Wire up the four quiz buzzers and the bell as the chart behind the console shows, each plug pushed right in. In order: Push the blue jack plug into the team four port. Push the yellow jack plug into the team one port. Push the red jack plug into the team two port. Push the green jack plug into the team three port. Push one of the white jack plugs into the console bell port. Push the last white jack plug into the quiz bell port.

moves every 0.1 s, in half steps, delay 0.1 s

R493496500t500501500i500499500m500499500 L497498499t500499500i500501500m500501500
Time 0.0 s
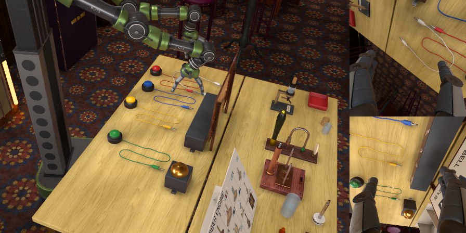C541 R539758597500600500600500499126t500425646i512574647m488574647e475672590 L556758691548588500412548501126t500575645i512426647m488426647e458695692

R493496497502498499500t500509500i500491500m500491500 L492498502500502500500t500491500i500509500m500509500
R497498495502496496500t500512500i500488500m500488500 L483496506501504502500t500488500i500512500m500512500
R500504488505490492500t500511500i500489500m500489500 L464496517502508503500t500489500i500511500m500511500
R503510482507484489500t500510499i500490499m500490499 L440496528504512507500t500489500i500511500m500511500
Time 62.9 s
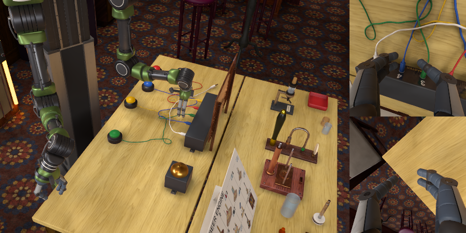C541 R405787456500600500578500563040t500471645i512528647m488528647e383748544 L536795602495598482523519596040t500529646i512472647m488472646e460751635

L522500646510460501500
L526500646510460501500
L537500644510460501500
L550502638508460502500
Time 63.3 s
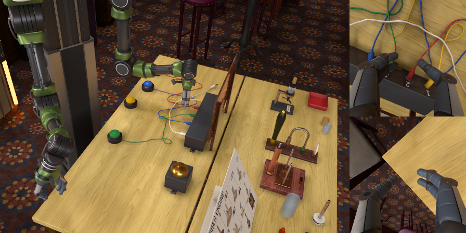C541 R405787456500600500578500563040t500471645i512528647m488528647e383748544 L540795628498599486499514599040t500529646i512472647m488472646e458751636

L565504634510460501500
L577506626510460501500
L588506620510460501500
L593506617510460501500
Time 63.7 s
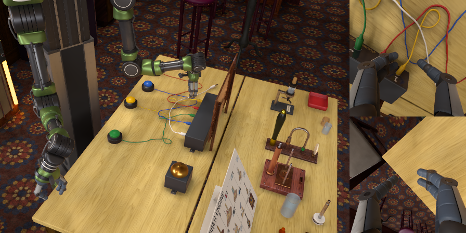C541 R405787456500600500578500563040t500471645i512528647m488528647e383748544 L552796648500599490477510597040t500529646i512472647m488472646e470750636

L594506616510460501500
L594506616510462501500
L593506617510462501500
L592504615510460501500
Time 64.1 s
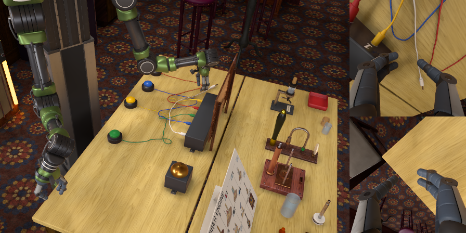C541 R405787456500600500578500563040t500471645i512528647m488528647e383748544 L565797664500600494459506591040t500529646i512472647m488472646e484747639

L585504608508462502500
L577502596507466500500
L560502576507474500500
L541500552504482500500
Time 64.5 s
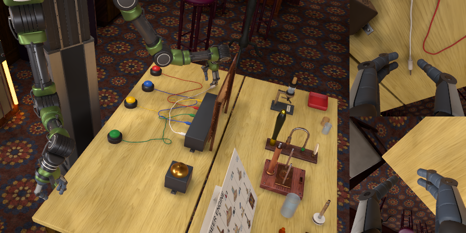C541 R405787456500600500578500563040t500471645i512528647m488528647e383748544 L579799680500600498442502581040t500529646i512472647m488472646e504739646

L523498533
L511498519502494499500
L505498509
hold
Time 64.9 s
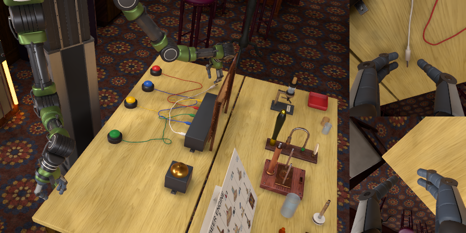C541 R405787456500600500578500563040t500471645i512528647m488528647e383748544 L584799686500600499437500577040t500529646i512472647m488472646e512733650

hold
L498498501
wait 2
L496508500t500495500i500505500m500504500
L496520500
L496542500t500495500i500505500m500504500
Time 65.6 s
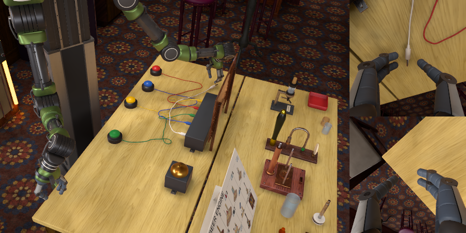C541 R405787456500600500578500563040t500471645i512528647m488528647e383748544 L584800686500600500436500577036t500527646i512474647m488474646e512733650

L497558499t500499500i500501500m500501500
L497562499t500492498i500506499m500505499
L497556499t500496500i500503500m500503500
L497544499i500503500m500504500
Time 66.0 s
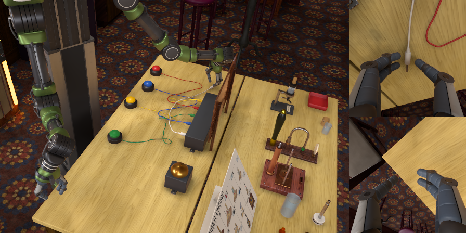C541 R405787456500600500578500563040t500471645i512528647m488528647e383748544 L584808686500600500436500577026t500521645i512479646m488478646e515731651

L497532499t500495499i500504499m500504500
L497520499t500486495i500511497m500511497
Lt500501500i500500501m500501500
Li500497501m500498501
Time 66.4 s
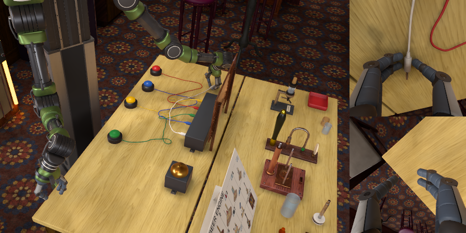C541 R405787456500600500578500563040t500471645i512528647m488528647e383748544 L584813686500600500436500577015t500515644i512484645m488483646e516730651

Lt500500501i500501500m500501500
Lt500484494i500512496m500512496
Lt500472485i500522491m500522491
Lt500471482i500523489m500523489
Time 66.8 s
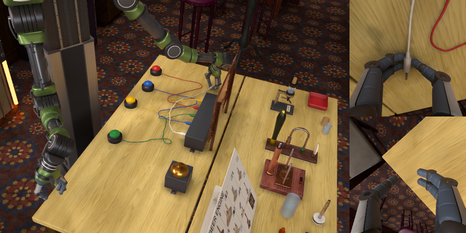C541 R405787456500600500578500563040t500471645i512528647m488528647e383748544 L584814686500600500436500577012t500514644i512485645m488485645e516729651

Lt500473483i500524488m500523489
Lt500474485i500524489
hold
hold
L496488500
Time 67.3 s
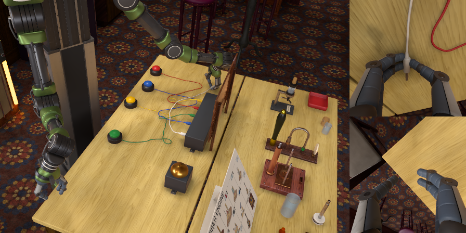C541 R405787456500600500578500563040t500471645i512528647m488528647e383748544 L584814686500600500436500577008t500511642i512486645m488486645e516729651

L496476500
L497452499
L494430494
L480414475500502500500
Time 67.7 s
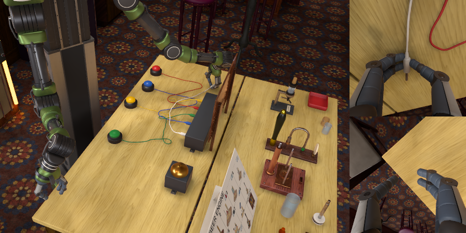C541 R405787456500600500578500563040t500471645i512528647m488528647e383748544 L584811686500600500436500577008t500511642i512486645m488486645e515731651

L461410451500504500500
L439432423500508500500
L423458402499514498500
L413482389499520494500
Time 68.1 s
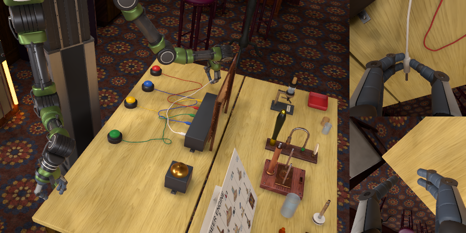C541 R405787456500600500578500563040t500471645i512528647m488528647e383748544 L580798680500600500438500578008t500511642i512486645m488486645e506737647

L408494385498526492500
L407498383496530490500
L408498385496532490500
L408498385495534491500
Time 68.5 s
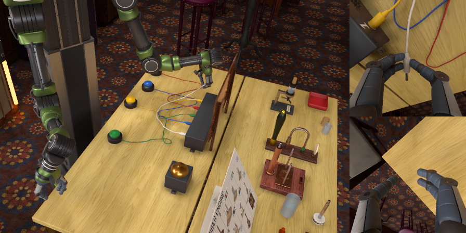C541 R405787456500600500578500563040t500471645i512528647m488528647e383748544 L566796662504600499448503585008t500511642i512486645m488486645e487746639

L410498384495534491500t500475486i500525488m500524489
L415498381494534494500
L421500379494534494500
L431500376491534494500
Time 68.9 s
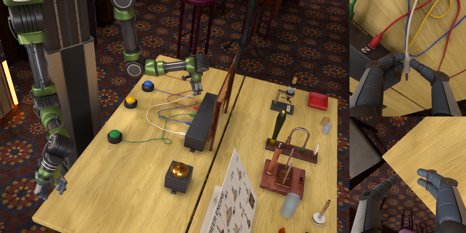C541 R405787456500600500578500563040t500471645i512528647m488528647e383748544 L552796644509600496465507593008t500511642i512487645m488486645e468750635

L438500372490534492500
L445500367489534493500
L448500365489532493500
L451500366490532495500
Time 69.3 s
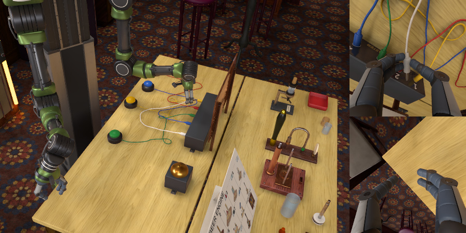C541 R405787456500600500578500563040t500471645i512528647m488528647e383748544 L542796623511599490483511598008t500511643i512487645m488486645e457751636

L451500366488532496500
L451500366488532496500
L450500364486532497500
L450500364487532498500
